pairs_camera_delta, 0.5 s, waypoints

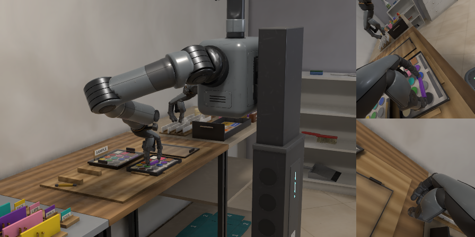R -4 3 2242, 1 98 22, -81 -12 57, 16, tips 17 30 124, 25 63 124, 6 63 124, -13 40 67. L -100 154 1866, 2 98 21, -43 20 -88, 36, tips 16 -11 124, 27 -82 126, 6 -45 64, -13 -42 57. Base. Camera 611, -1 -98 -21

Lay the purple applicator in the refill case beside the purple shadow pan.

R: position x=+0 y=+0 z=+0 thumb thumb_x=+0 thumb_y=+0 thumb_z=+0 index index_x=+0 index_y=+0 index_z=+0 middle middle_x=+0 middle_y=+0 middle_z=+0 ring ring_x=+0 ring_y=+0 ring_z=-1 | L: position x=+68 y=-8 z=+76 rotation rx=+0.3 ry=-5.0 rz=-1.0 grip=-15 thumb thumb_x=+1 thumb_y=-8 thumb_z=+0 index index_x=-1 index_y=+7 index_z=+0 middle middle_x=+0 middle_y=+0 middle_z=+0 ring ring_x=+0 ring_y=+0 ring_z=+0 | base forward=+0 left=+0 turn_left=+0.0
